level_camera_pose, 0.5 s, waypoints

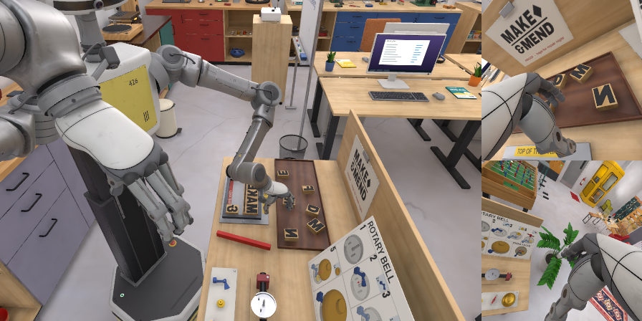R -128 292 274, 0 100 0, 84 0 -54, 104, tips 9 -10 133, 25 112 135, 7 113 135, -11 113 131. L 147 842 749, 0 100 1, -95 0 -32, 73, tips 11 -6 134, 26 -95 135, 7 -95 135, -11 -43 71. Base. Camera 1776, 0 62 78, 100 0 0
R468573318500600500584500446104t500500500i500500500m500500500r500500500 L537711437500600501405500468073t500500500i500500500m500500500r500500500 B500500500

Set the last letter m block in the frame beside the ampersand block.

L574712428500600500420500441072i500499500r500500499
